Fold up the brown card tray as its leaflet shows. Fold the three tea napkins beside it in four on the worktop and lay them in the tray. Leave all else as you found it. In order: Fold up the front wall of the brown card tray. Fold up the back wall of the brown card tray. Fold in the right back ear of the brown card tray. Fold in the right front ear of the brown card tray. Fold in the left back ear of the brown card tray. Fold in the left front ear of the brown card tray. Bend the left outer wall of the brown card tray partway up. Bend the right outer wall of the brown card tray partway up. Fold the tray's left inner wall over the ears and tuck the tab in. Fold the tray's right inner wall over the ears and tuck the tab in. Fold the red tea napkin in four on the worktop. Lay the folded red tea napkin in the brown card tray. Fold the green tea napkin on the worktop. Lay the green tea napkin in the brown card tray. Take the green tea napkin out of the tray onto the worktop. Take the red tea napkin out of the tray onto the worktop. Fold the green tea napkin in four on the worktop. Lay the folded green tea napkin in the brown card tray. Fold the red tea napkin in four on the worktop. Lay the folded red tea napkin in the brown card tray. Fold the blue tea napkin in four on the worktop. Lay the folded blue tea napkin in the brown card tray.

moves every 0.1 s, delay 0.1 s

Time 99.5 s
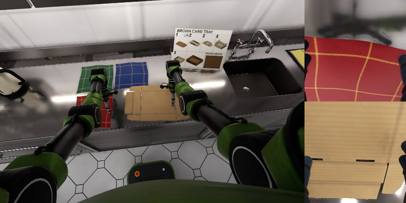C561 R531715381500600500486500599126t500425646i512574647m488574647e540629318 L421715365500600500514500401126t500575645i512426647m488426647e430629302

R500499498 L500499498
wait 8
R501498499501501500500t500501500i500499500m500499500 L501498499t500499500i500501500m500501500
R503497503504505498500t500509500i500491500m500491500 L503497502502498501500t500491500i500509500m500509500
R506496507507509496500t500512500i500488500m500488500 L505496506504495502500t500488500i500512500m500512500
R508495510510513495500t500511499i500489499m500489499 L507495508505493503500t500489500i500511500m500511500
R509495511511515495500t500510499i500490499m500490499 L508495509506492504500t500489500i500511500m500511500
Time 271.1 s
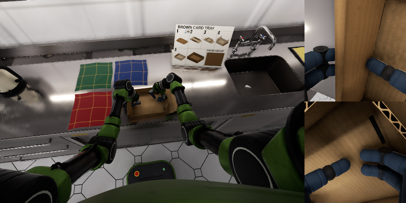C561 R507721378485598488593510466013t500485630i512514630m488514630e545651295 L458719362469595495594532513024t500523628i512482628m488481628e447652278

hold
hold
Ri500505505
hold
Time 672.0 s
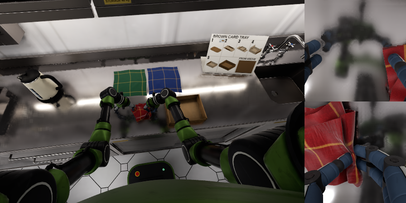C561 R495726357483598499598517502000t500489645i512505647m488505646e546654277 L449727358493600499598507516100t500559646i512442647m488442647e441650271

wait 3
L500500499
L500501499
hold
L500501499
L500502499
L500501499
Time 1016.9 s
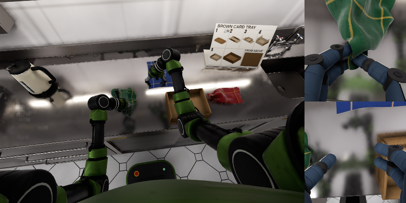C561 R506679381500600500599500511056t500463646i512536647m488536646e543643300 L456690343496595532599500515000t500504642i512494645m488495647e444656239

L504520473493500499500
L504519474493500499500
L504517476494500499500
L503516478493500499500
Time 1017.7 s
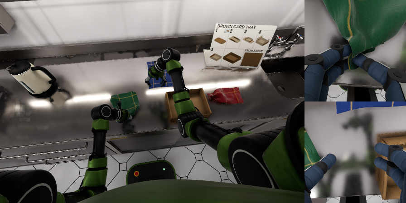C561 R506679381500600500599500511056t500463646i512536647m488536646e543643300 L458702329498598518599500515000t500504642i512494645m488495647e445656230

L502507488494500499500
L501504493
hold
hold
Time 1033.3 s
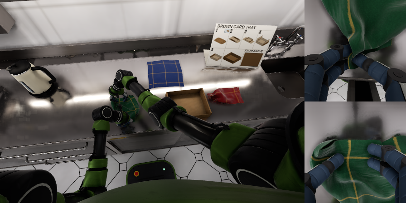C561 R446708368500600500596500529043t500471645i512530646m488531647e513627307 L459705324499599510599500515000t500504642i512494645m488495647e445656230

R501500499t500483499i500506500m500504500
Rt500490499i500498501
Rt500496499i500496501
Rt500501500
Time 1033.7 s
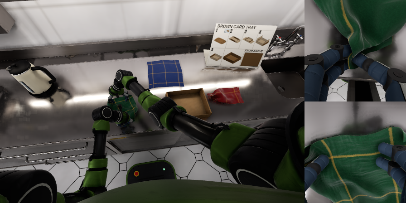C561 R446708368500600500596500530071t500451645i512540647m488538647e513627307 L459705324499599510599500515000t500504642i512494645m488495647e445656230

Rt500503500
Rt500510500i500492499m500492499
Rt500524498i500483497m500482497
Rt500534493i500475494m500474494
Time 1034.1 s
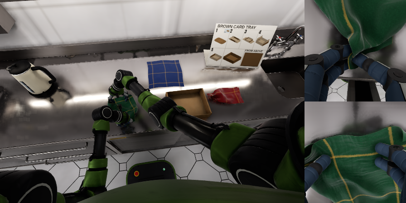C561 R446708368500600500596500530060t500457645i512534646m488534646e513627307 L459705324499599510599500515000t500504642i512494645m488495647e445656230

Rt500499501i500507501m500507501
Rm500516503
hold
R501498499t500493501
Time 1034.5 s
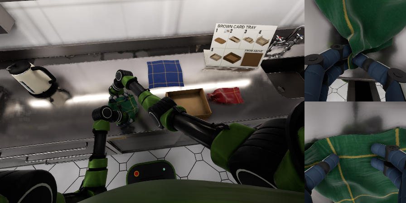C561 R446708368500600500596500530052t500465645i512534647m488534647e513627307 L459705324499599510599500515000t500504642i512494645m488495647e445656230

R501498499t500496501
R501495499
R501491499t500499500
R501486499t500501500
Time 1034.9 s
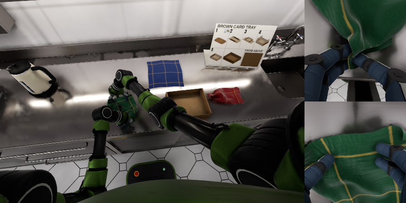C561 R446707368500600500596500530061t500460646i512538647m488538647e513627307 L459705324499599510599500515000t500504642i512494645m488495647e445656230

R501482498
R501478498
R501476499
R501477499
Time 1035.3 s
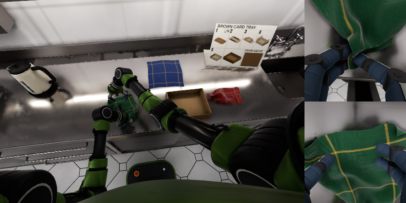C561 R446702368500600500596500529060t500461646i512538647m488538647e514629306 L459705324499599510599500515000t500504642i512494645m488495647e445656230

R501481499
R502487499
hold
hold
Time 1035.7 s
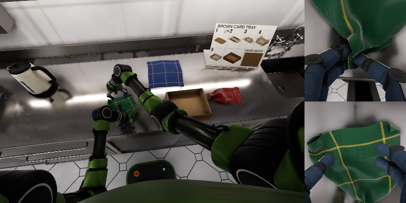C561 R446696368500600500596500530060t500461646i512538647m488538647e515630305 L459705324499599510599500515000t500504642i512494645m488495647e445656230

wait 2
R495499497500499502500
R490500495499498503500
R486501493499497504500
R486502492499497504500
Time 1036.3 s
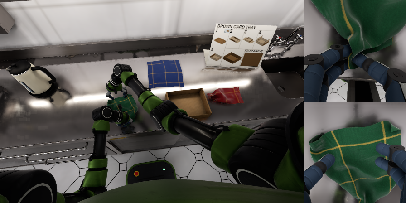C561 R445696368499600500595501530060t500461646i512538647m488538647e514630305 L459705324499599510599500515000t500504642i512494645m488495647e445656230

R486502492499497505500
R486502493499498505500
R487503493499498505500
R488504494499498504500
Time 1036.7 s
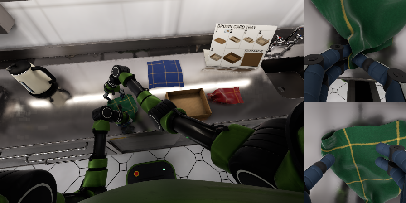C561 R440697366495600498594506533060t500461646i512538647m488538647e513629305 L459705324499599510599500515000t500504642i512494645m488495647e445656230

R490505494499498504500
R492506495499499503500
R495508496499499503500
R497510496499500503500
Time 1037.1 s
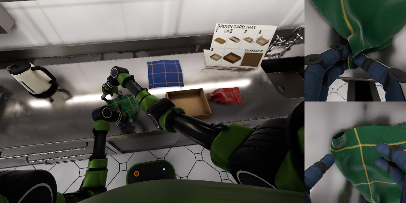C561 R436699364491600497593510535060t500461646i512538647m488538647e511627306 L459705324499599510599500515000t500504642i512494645m488495647e445656230

R498513497499500503500
R499515498499500503500
R500515498
R501513498
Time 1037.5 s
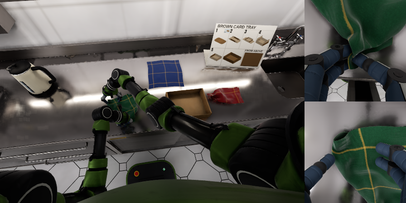C561 R435703363488599496593513535060t500461646i512538647m488538647e511626307 L459705324499599510599500515000t500504642i512494645m488495647e445656230

R503508499
R505504500500501501500
R510501502
R513500502500502500500
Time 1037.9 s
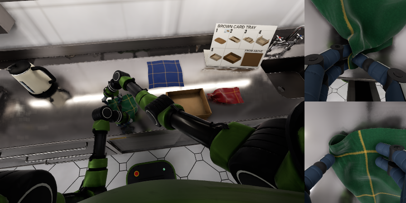C561 R435706363487599495593514535060t500461646i512538647m488538647e510625308 L459705324499599510599500515000t500504642i512494645m488495647e445656230

R516499503500503500500
R518499503
R519499504500503500500
R519499504
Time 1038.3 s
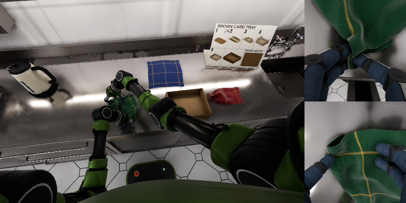C561 R439706365486599496594514532060t500461646i512538647m488538647e513628307 L459705324499599510599500515000t500504642i512494645m488495647e445656230

R518499504500502501500
R518499503500502501500
R518499503500503501500
R518499503
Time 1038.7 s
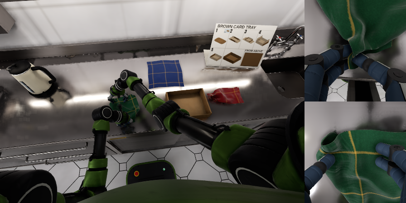C561 R444706366486599496594515530060t500461646i512538647m488538647e517632305 L459705324499599510599500515000t500504642i512494645m488495647e445656230

R517500503500502501500
R516499503500502501500
R514499503
R512498502500502500500
